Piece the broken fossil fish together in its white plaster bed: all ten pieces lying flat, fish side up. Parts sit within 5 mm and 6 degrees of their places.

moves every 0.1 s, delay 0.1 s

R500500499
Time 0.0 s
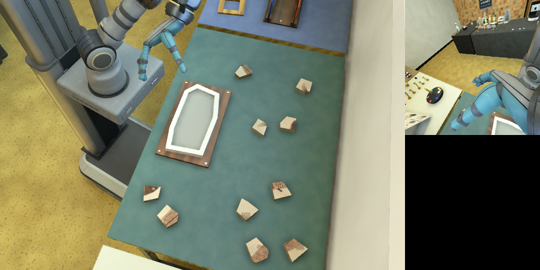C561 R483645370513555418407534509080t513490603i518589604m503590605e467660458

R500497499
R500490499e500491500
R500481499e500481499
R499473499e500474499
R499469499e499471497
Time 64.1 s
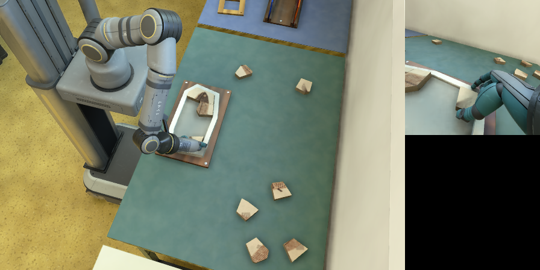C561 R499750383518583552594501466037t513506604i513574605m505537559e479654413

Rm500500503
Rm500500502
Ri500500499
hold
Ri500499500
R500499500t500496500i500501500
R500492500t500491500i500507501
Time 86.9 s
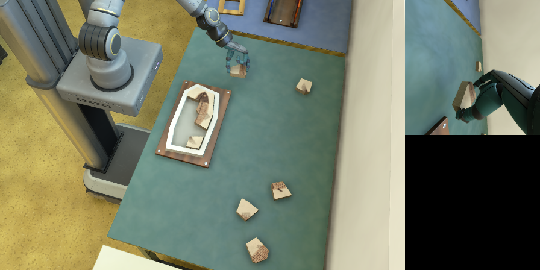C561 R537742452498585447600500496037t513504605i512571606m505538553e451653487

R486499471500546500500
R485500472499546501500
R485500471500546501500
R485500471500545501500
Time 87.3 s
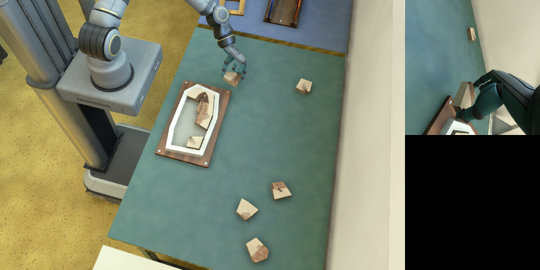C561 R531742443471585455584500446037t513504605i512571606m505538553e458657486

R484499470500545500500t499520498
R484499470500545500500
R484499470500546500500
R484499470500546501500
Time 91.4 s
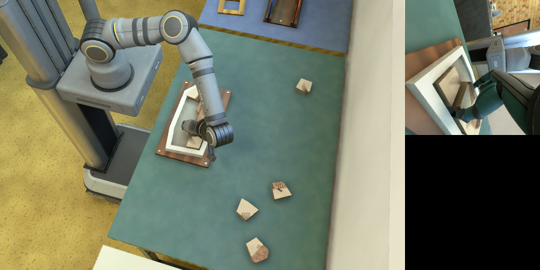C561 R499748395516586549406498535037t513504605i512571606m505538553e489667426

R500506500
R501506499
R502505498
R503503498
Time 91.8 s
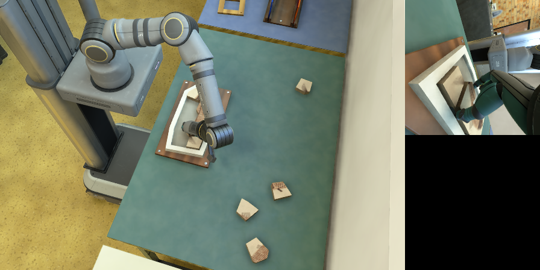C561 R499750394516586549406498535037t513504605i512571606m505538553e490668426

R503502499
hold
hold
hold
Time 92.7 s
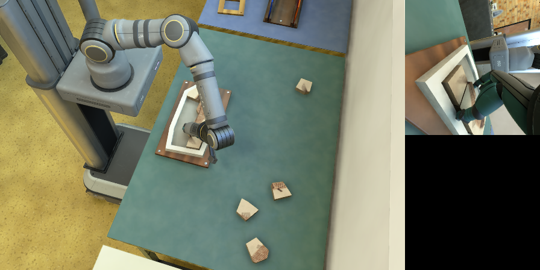C561 R500751394517586549406498535040t512503605i512573605m505538553e490669425

Rt501497500i500502500
Rt501495500i500506500m500499503
Rt501495500m500500505
Rt501496500m500500505
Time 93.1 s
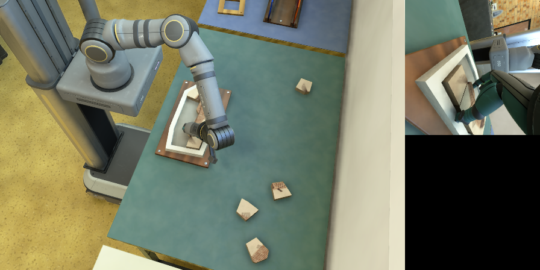C561 R500751394517586549406498535046t512498605i512577606m505537554e490669425

Rm500500505
Rt501500500m500500504
Rt500501500i500501500m500499504
hold
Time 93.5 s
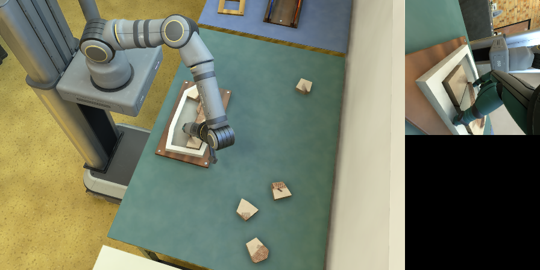C561 R500751394516586549406498535049t513496604i512579605m505537561e490669425

Rt500501500
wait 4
R499500500
hold
hold
R500500500
Rt501501500
hold
hold
R500492500t501498500i501503500
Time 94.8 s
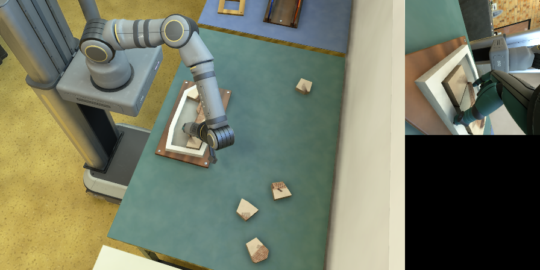C561 R500751394517586549406498535049t512497604i512580605m505536562e490669425

R500484499
R500476492497497501500i500502500
R500474482493494502500t500501500
R500480466487489504500
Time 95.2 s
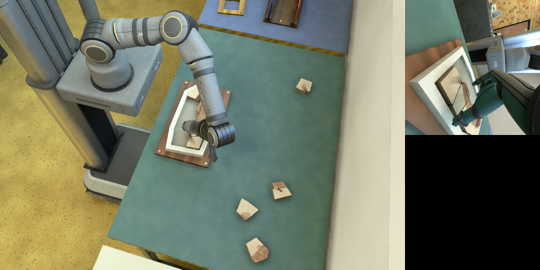C561 R500745392515587547405498532052t513495604i513583605m505536562e489666426

R500488451481485505500
R499495437475481505500
R499497427470477504500e505517500
R499499421468475502500e505518501
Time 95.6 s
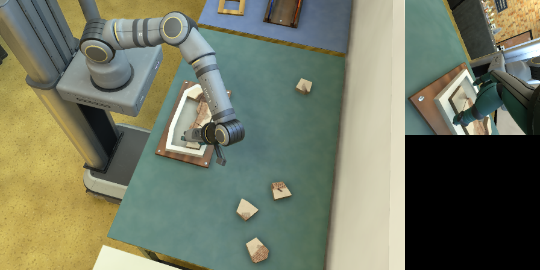C561 R499742373503597526401499514051t513496604i513583605m505536562e489669425

R499499418466474500500e505517503
R498499417466474497500e504514504
R497500417466474495500
R496504417466474493500
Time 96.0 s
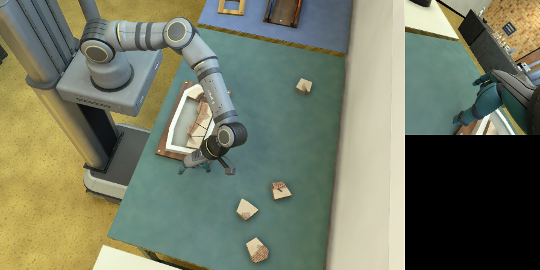C561 R498742345502599490401500485050t513496604i513583605m505536562e491674425

R496509418467474491500
R496514426470476490500
R496516437475480490500
R496515452481485491500
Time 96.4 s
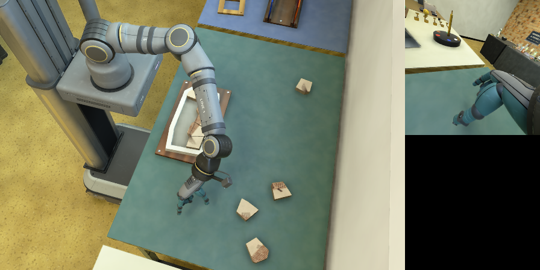C561 R497746320518590460409500459050t513496604i513583605m505536562e491679423

R497512466486489493500
R498507480
R498504491
hold
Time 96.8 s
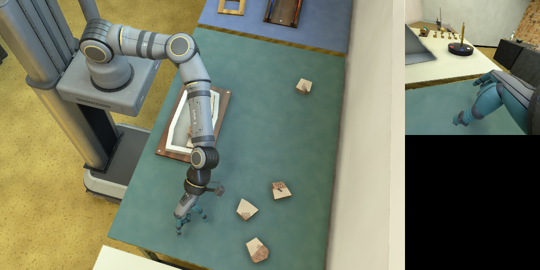C561 R496749311527584452413500451050t513496604i513583605m505536562e491683420

hold
hold
B501500500
B508500500
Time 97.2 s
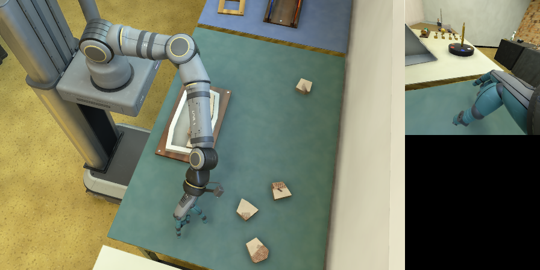C561 R496749311527583452413500451050t513496604i513583605m505536562e491683420

B521500500
B535500500
B548500500
R502501499500500500500 B556500500
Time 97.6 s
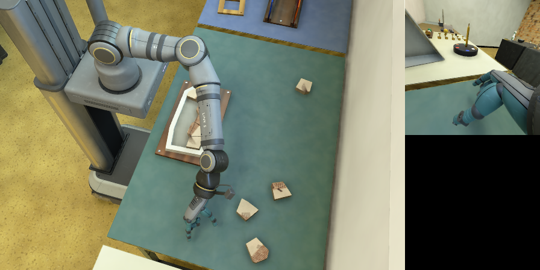C561 R509749307527583452413500451050t513496604i513583605m505536562e504683416

B560500500
B560500500
B556500500
B548500500
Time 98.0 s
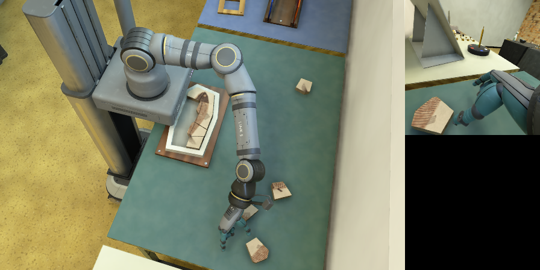C561 R534749300527583452413500451050t513496604i513583605m505536562e528683409

B537500500
B522500500
B508500500
R497498501
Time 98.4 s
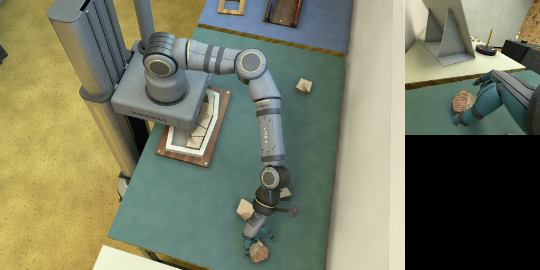C561 R544749297527583452413500451050t513496604i513583605m505536562e539683406

hold
hold
hold
hold
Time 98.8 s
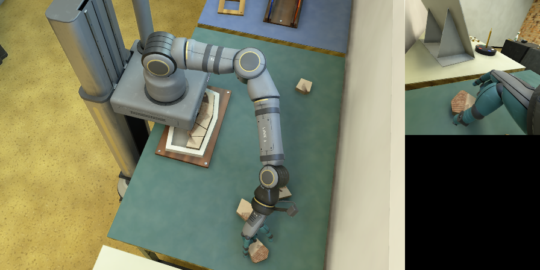C561 R544749297527583452413500451050t513496604i513583605m505536562e538683406

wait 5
R500501500t499501500
R500505499t499506500i500496500
R500510498
R500515498t500506500i500496500
R500517498t500505500i500496500
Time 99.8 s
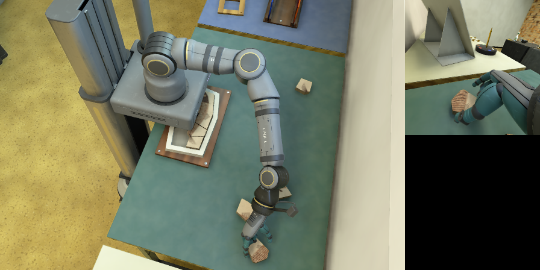C561 R544751297527583452413500451043t512502604i513579606m505536562e538685406

R500514499t500505500i500496500
R500509499t500505500i500496500
R500505500t500504500i500496500
Rt500503500i500496500
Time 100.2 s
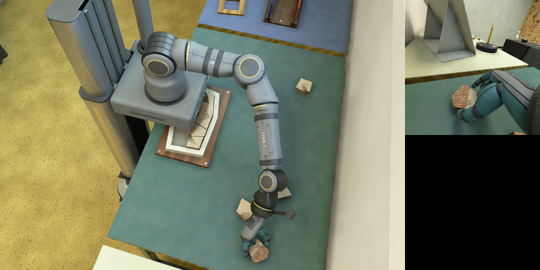C561 R544755296527583452413500451035t513507604i513574606m505536562e538687405

Rt500503500i500496500
Rt500503500i500496500
Rt500504500i500496500
Rt501500500i500500499
Rt501507500i501493500m500500499
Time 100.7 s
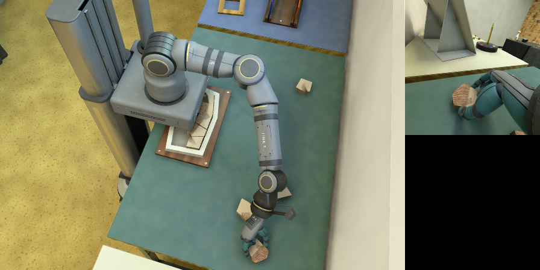C561 R544755297527583452413500451030t512510604i513570605m505536562e538687405

Rt501514498i501486498m500500497
Rt501519497i502481498
Rm500500497
Rt501520496i502480497m500500497
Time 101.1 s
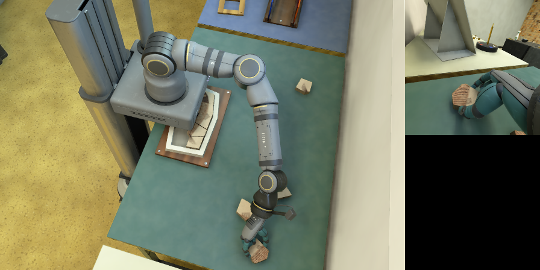C561 R544755297527583452413500451027t513512604i513568605m505536559e538687405

hold
Rt501520496m500500497
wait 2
R500492499m500500498
R500484501
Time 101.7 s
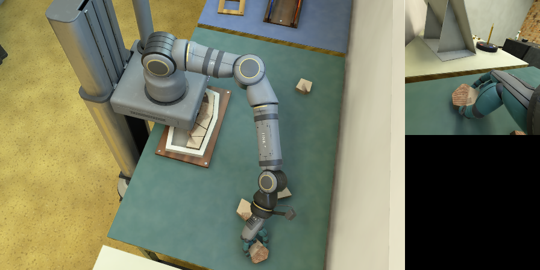C561 R544755296527583452413500451027t512512604i513568605m505536555e538687405

R502475507500498500500
R504470517500496500500t502520496m500501499
R508469533500492500500
R511472548500489500500
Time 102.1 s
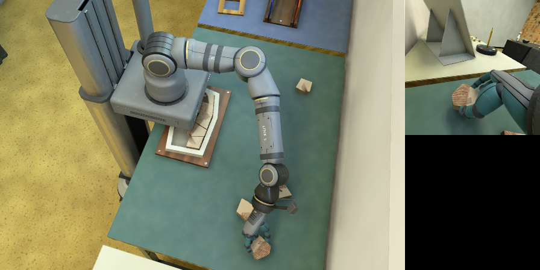C561 R545746301530583453415500447027t512512604i513568605m505537553e539679410

R514481563500486500500
R516490572500484500500
R518497578500483501500
R518500580501482501500
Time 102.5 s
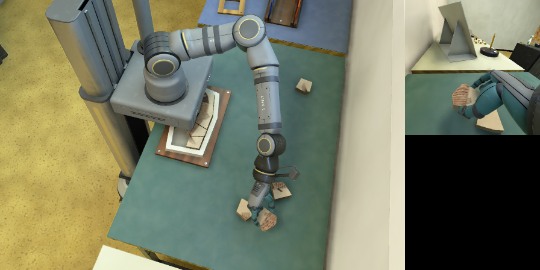C561 R551742323537583458425500433028t512512604i513568605m505537553e537668430

R519500581501482501500
R519500581501482500500
R519500581500482500500
R519500581500481500500
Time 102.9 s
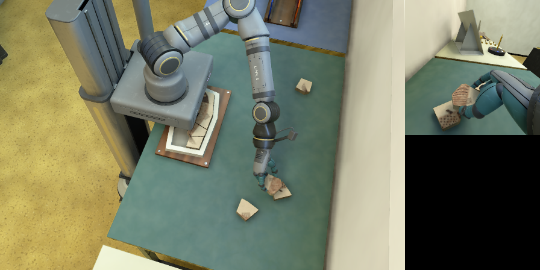C561 R558742350545583467441500420028t512512604i513568605m505537553e529662451

R519501581500481500500
R519502579501482500500
R517503571501484500500
R514503560501486500500
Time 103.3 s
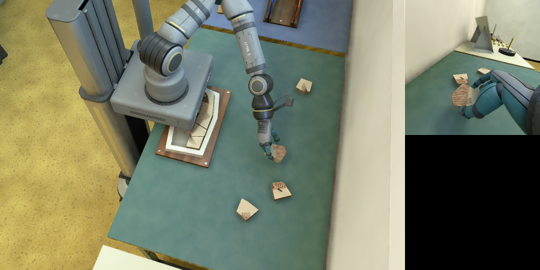C561 R564742376551583477458500409028t512512604i513568605m505537553e515662468

R511502545500489500500
R508502531500493500500t503520496m500501499
R505501517500496500500
hold
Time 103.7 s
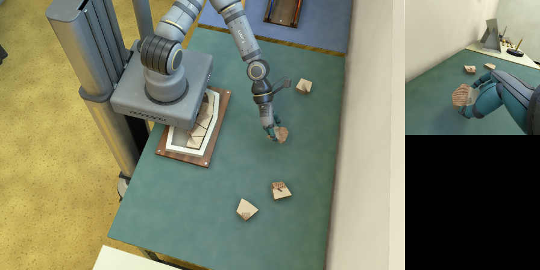C561 R567743389553583482468500405028t513512604i513568605m505538553e508663474

R501500502
hold
hold
hold
B497500500
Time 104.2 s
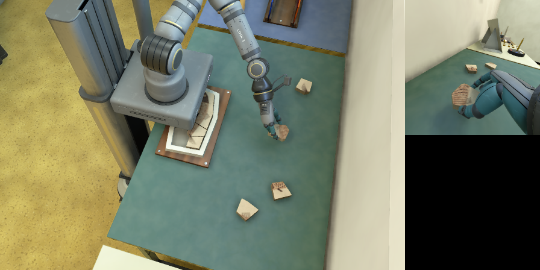C561 R568743390553583482468500405028t513512604i513568605m505538552e507664475

B489500500
B478500500
B466500500
B456500500
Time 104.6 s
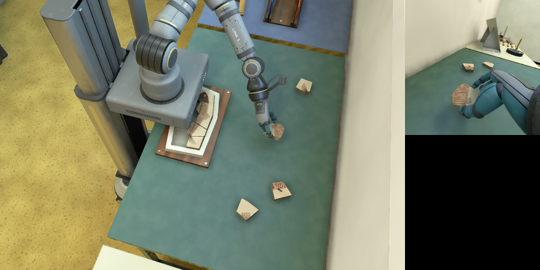C561 R560743392552583482468500405028t513512604i513568605m505538552e499663477

B447500499
B441500499
B436500500
B433500500
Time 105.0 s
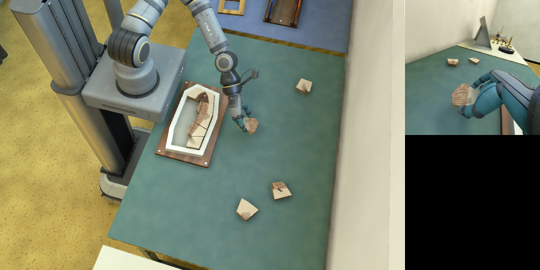C561 R536743399553583482468500405028t513512604i513568605m505538552e476663484

B433500500
B435500500
B439500500
B445500499
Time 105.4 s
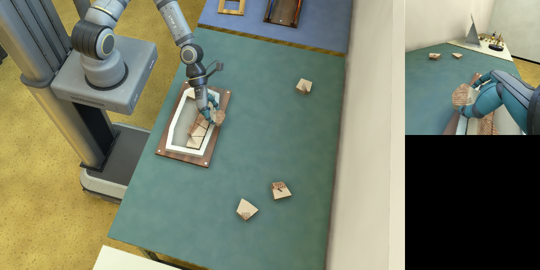C561 R509743407553583482468500405028t513512604i513568605m505538552e449663491

B453500499
B463500500
B473500500
B485500500
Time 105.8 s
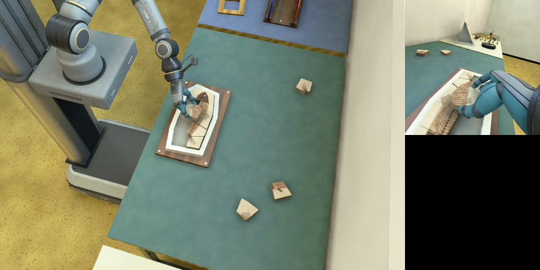C561 R493743411553583482468500405028t513512604i513568605m505538552e433664496

hold
hold
hold
hold
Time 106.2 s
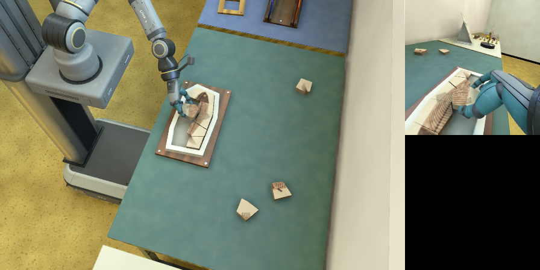C561 R492743411553583482468500405028t513512604i513568605m505538552e432663496

hold
hold
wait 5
R499504500500499500500
R498508501500498501500
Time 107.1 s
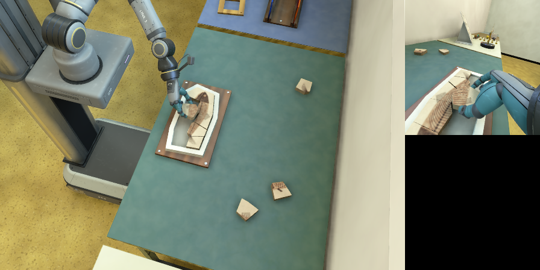C561 R492743412553583482468500405028t513512604i513568605m505538552e432664496

R498508500
hold
hold
hold
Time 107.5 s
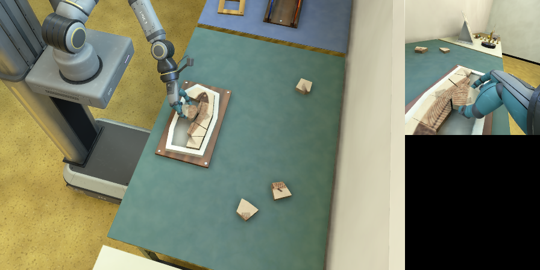C561 R491745412552584483469500405028t513512604i513568605m505538552e432664496

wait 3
R500501500
R500503500
R500505499
R501505498
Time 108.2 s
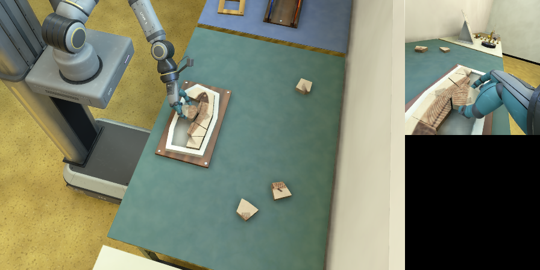C561 R491746412552584483469500405028t513512604i513568605m505538552e433665496

R501505498
R501505499
R501505499
R501506499
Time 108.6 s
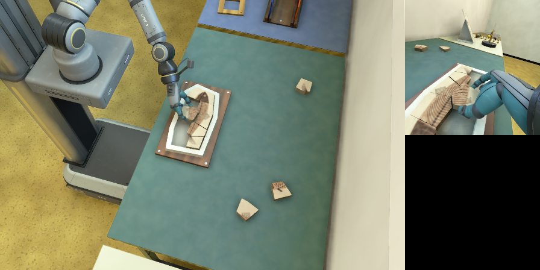C561 R492748412552584483470499405028t513512604i513568605m505538552e434666496

R500506498
R500506498
R500505498
R500504498
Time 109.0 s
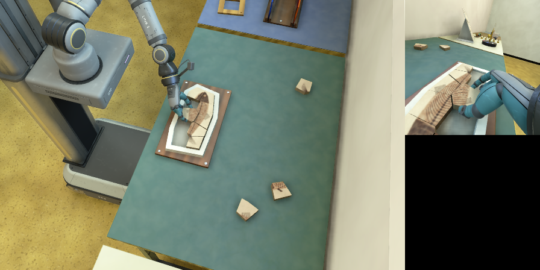C561 R492750411552584483469499405028t513512604i513568605m505538552e435667496

hold
hold
hold
Rt501515498i501485498
Rt500505500i500495500
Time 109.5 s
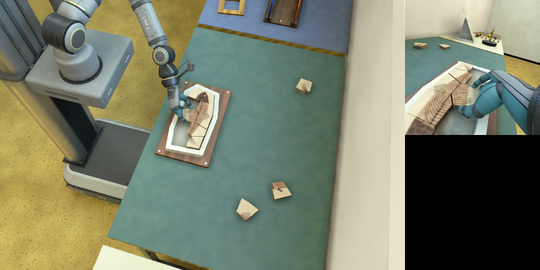C561 R492751411552584483469500405028t513512604i513568605m505538552e435667496

Rt500499500i500501500
R500500499t500499500i500501500
Rt500499500i500502500
Rt500498500i500502500
Rt500494500i500504500m500499502
Rt500495500m500499505
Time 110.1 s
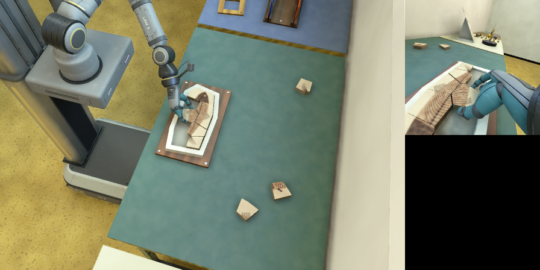C561 R492751411552584483469500405033t513509605i513572606m505538552e435667496

Rt500497500i500501500m500498506
Rm500499506
Rm500500505
hold
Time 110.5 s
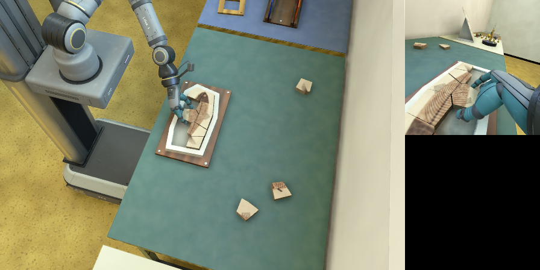C561 R492751411552584483469500405037t513505605i513574606m505536559e435667496

hold
R500492499t500494500i500506500m500500501
R501484500t500491500i500509500
R507476504501496502500
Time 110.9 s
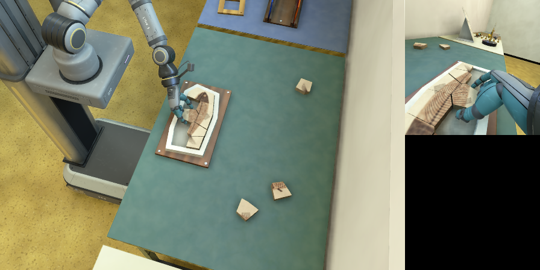C561 R492750411552584483470500405042t513502605i513577606m505537562e434666496

R514473509501491504500
R527479518502483507500
R538488526502475510500
R551495535501468513500
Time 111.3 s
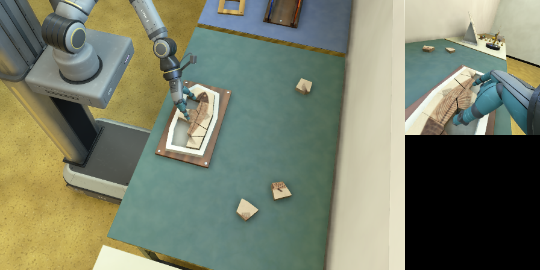C561 R497742415549586490481500402051t513496605i513583606m505536562e433658493

R559498541500462515500
R564498546498459516500
R566498548496458516500
R567497549494457515500
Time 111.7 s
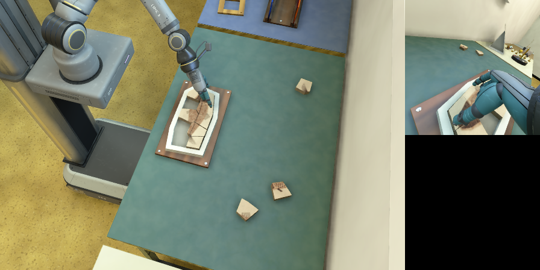C561 R516742429534594507522500403051t513496605i513583606m505536562e439653484

R567498549493457514500
R567502550491457513500
R565508549490458512500
R558513545490462510500
